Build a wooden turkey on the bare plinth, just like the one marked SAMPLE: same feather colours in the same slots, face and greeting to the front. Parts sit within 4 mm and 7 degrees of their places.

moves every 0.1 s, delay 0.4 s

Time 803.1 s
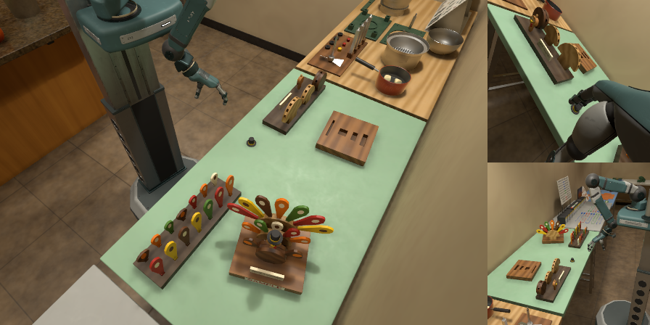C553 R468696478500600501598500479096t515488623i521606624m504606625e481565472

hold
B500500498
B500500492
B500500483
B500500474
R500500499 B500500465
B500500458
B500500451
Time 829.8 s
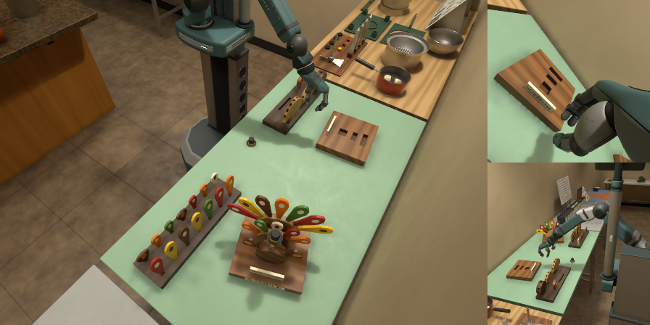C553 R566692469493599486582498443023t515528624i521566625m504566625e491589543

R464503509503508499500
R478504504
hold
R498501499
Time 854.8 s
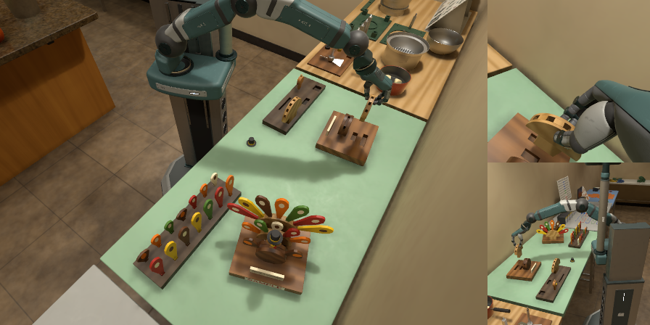C553 R617673454507599514588500453013t515531624i521559626m504560625e503602482

hold
hold
hold
R499513499
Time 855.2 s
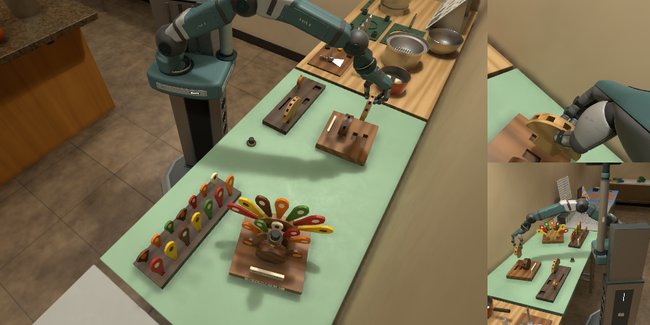C553 R617673455507599514588500453013t515531624i521559626m504560625e503602482

R499527499
R499534499500500500500
R499535498
R498532498500501499500
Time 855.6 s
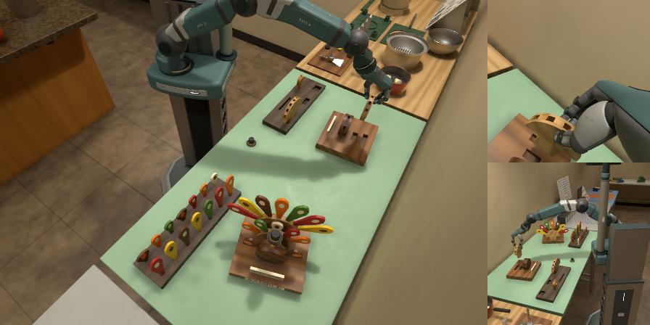C553 R617673455508599514588500453013t515531624i521559626m504560625e503603482

R499528499
R499524499
R500519500
R499510500
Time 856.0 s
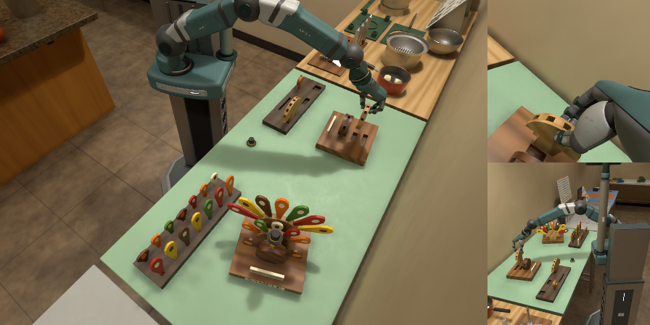C553 R616688454507599514588500452013t515531624i521559626m504560625e506608481

hold
hold
hold
R500500500
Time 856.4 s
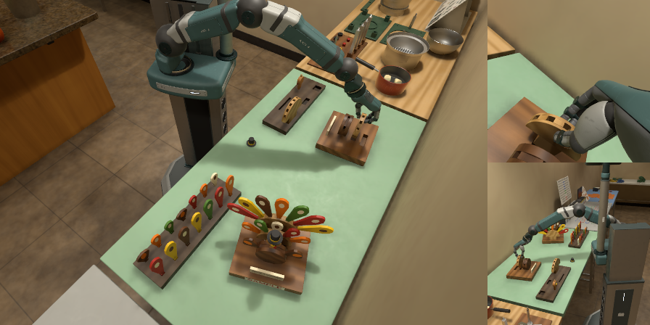C553 R616698454508599514588500452013t515531624i521559626m504560625e508611481

R500501500
R500502500
R500502500
R499502500
R499502500
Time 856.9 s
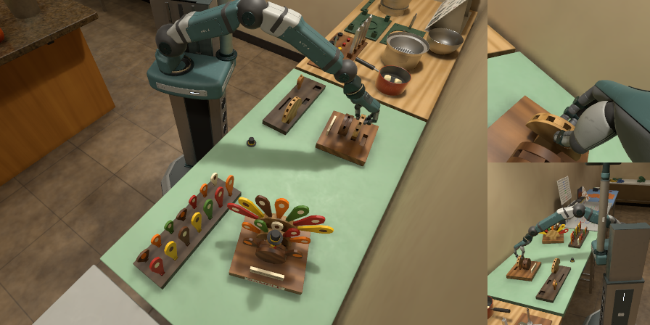C553 R616698454508599514588500452013t515531624i521559626m504560625e508611481

R500503500
R500504500
R500504500
R499504500
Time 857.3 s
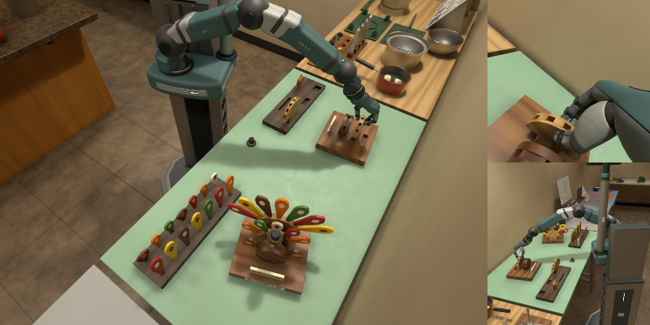C553 R616699454508599514588500452013t515531624i521559626m504560625e508612481

R499504500
R499505500
R500505500
R500505500
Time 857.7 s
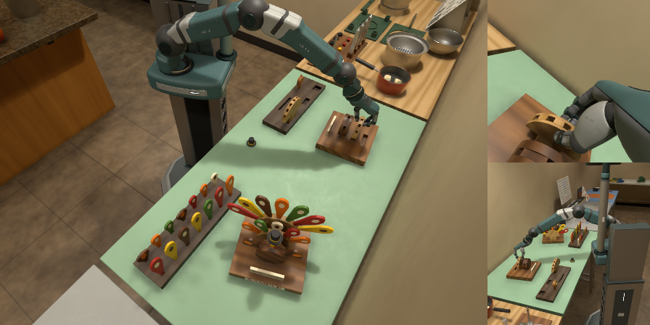C553 R616701454508599514588500452013t515531624i521559626m504560625e508613480

R500504500
R499503500
hold
hold
